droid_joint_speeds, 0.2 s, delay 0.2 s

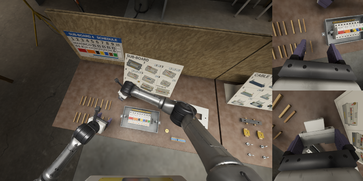R joints 42 4 -75 72 39 -70 11, 482 85 127, 14 20 -97, 80 -60 -1, 89. L joints -23 34 -21 134 14 -64 11, 294 197 197, 49 -27 -83, -46 -89 1, 65. Torso joints 648. Base. Head 0 69. Camera 216 0 891, 36 0 -93, 0 -100 0

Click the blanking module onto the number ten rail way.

[-0.20, 0.49, 0.08, 0.61, 0.17, 0.53, -0.38, 0.21, 0.35, 0.24, -0.23, -0.09, 0.56, 0.35, -0.46, 0.40, 0.000, 0.000, 0.000, 0.00, 0.00, 0.00]
